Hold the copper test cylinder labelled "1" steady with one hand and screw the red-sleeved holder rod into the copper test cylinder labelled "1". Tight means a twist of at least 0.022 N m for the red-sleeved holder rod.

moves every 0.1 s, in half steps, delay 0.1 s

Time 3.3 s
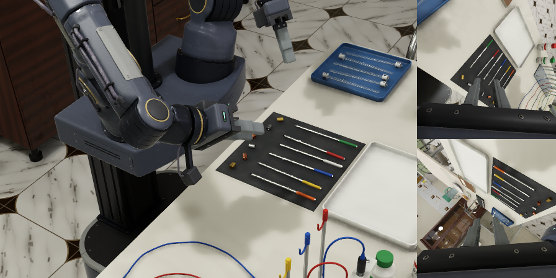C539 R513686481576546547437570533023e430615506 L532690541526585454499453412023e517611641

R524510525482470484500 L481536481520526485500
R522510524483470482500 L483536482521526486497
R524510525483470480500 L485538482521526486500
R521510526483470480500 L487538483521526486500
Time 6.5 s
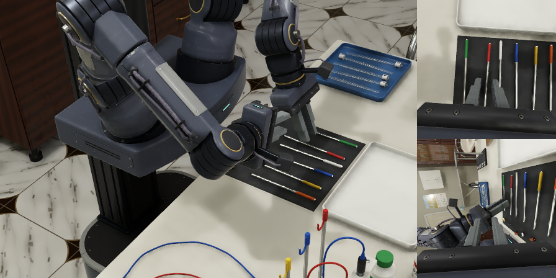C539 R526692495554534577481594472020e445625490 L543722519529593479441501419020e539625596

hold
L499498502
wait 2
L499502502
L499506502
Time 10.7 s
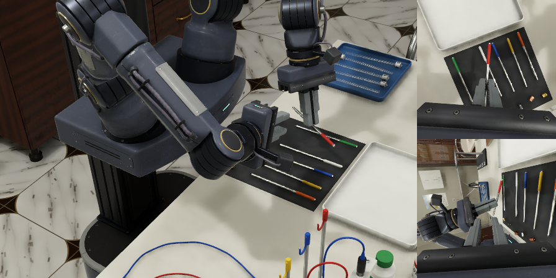C539 R526692495554534577481594472020e445625490 L543710517507594465409492460005e547626610

L496480501492538504500e531522527
L496480501491538501500e532524525
L498482499489536501500
L496484499487536500500
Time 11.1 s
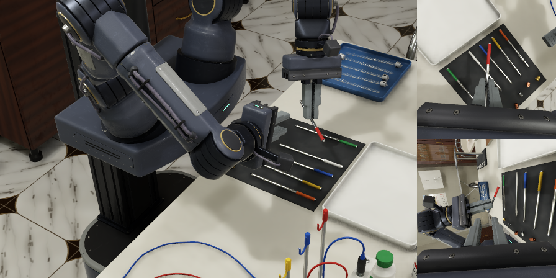C539 R526692495554534577481594472020e445625490 L542706517495591459401489487005e552630616

L496486501487536502500
L496486501487536500500
L497486501487536500500
L496488501485536499500
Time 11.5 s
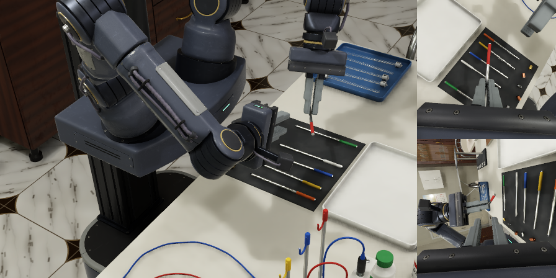C539 R526692496554534577481594472020e445625490 L541703517483587454402489515005e558636620

L496490499484534499500
L496490499482534498500
L496492501482534498500
L496492501482534498500
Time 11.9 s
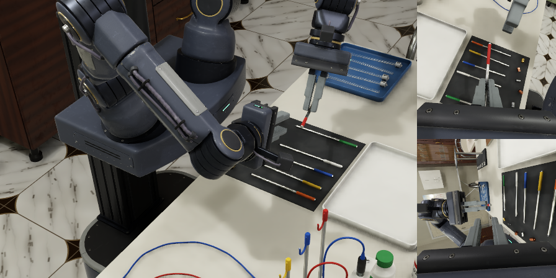C539 R526692496554534577481594472020e445625490 L541701516472581449409493540005e564643624

L496494501482530498500e530550510
L496496501485524499500
L497498501490516499500
L497498501494508498500
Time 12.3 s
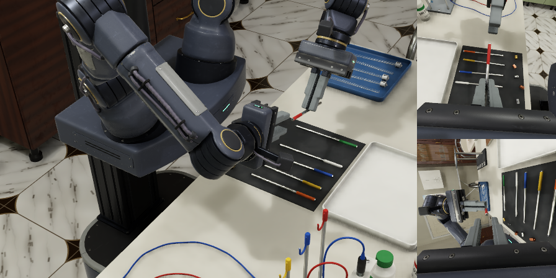C539 R526692496554534577481594472020e445625490 L540701516463576446417499556005e569651626

L497498501
hold
hold
R506502513
R517508526
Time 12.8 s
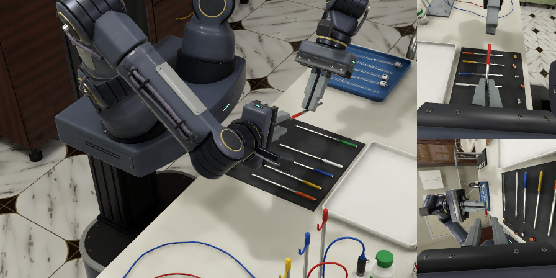C539 R526692496554534577481594472020e445625490 L540701516463576446418500557005e569652626

R527514545
R532518550
R532520550
R529518545
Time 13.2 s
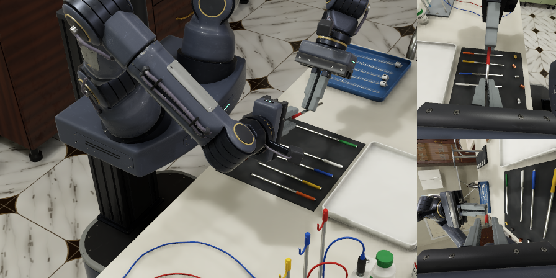C539 R533696506554534577481594472020e449626490 L540701516463576446418500557005e569651626

R519512532
R510506520
R503502509
hold
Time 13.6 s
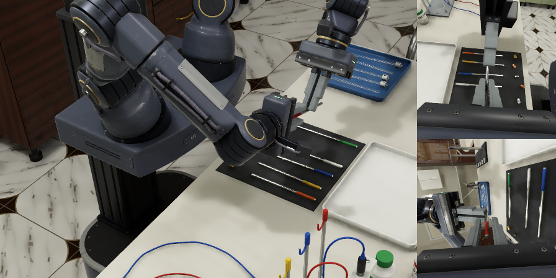C539 R536698510554534577481594472020e451626490 L540701516463576446418500557005e569651626

hold
R500498500500500500480
hold
hold
hold
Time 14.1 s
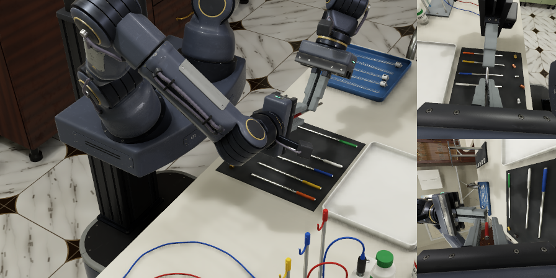C539 R536698510554534577481594472007e451626489 L540701516463576446418500557005e569651626

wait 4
L499498502500500500513
hold
hold
R497498501
hold
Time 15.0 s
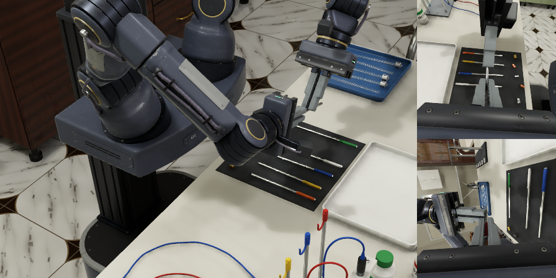C539 R536698510554534577480594472005e451626490 L540701516463576446418500557007e569651626

hold
R496498499 L496496505
R490498491 L493490515502496501500
R483498480 L487486525508488501500
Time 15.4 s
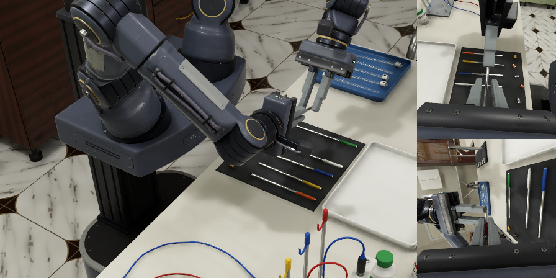C539 R536698510554534577480594472005e450626490 L540700517463576446417500556018e568650627

R476498469 L482486530515480501500
R475500467 L477490526516474501500
R480500472 L474498521516470501500
R487500483 L471506518519468500500
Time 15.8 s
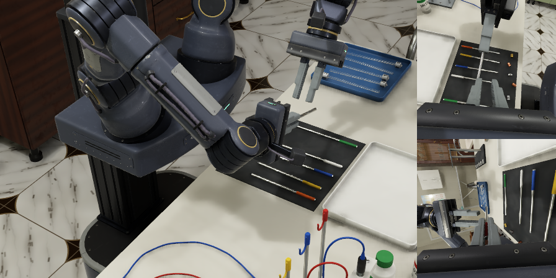C539 R532698504554534577481594472005e449627489 L537698522469580448411495545018e563642629

L468510515519466500500
L466514514517466499500
L466516514515466499500
L465520512513466498500
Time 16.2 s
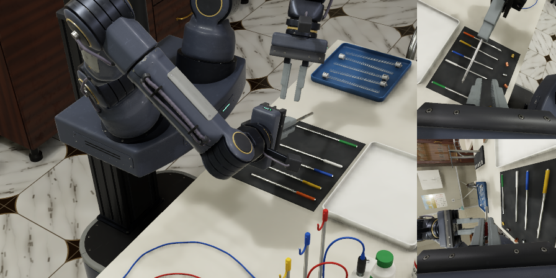C539 R530698502554534577481594472005e448627488 L530701525483587454402490518018e551628626

L463524509513464498500
L463526509513464498500
L463528509511464497500
L468528508509464497500e471482461
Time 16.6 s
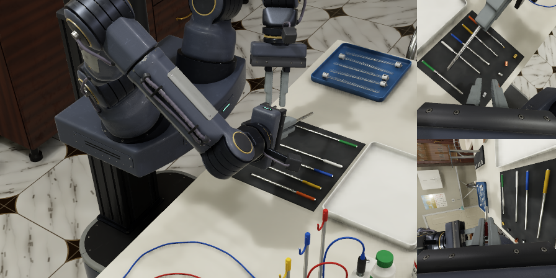C539 R530698502554534577481594472005e448627488 L522706527495591460401491492018e542621619

L470532507508464496500
R499498502 L473534506508462496500
L475534506508462494500
L479536506506466496500
